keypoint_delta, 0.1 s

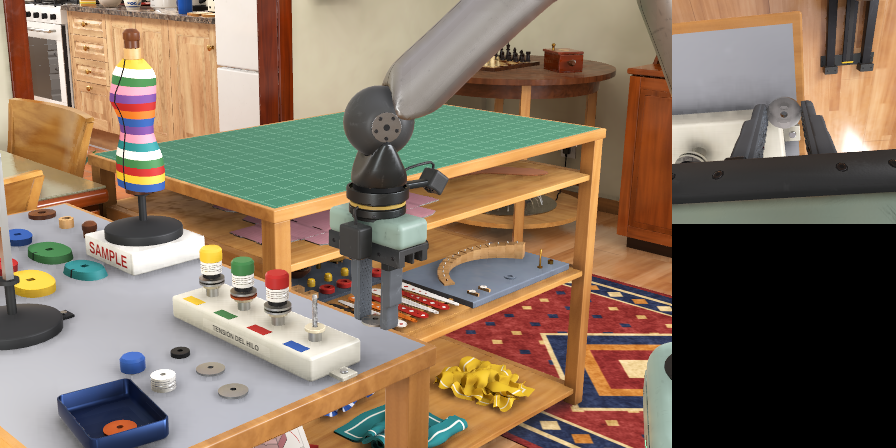R 45 407 1004, -1 100 0, 69 0 -72, 31. Base. Camera 465, 0 29 96, 100 0 0

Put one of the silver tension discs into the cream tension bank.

R472460496522500478479500523 B500500500
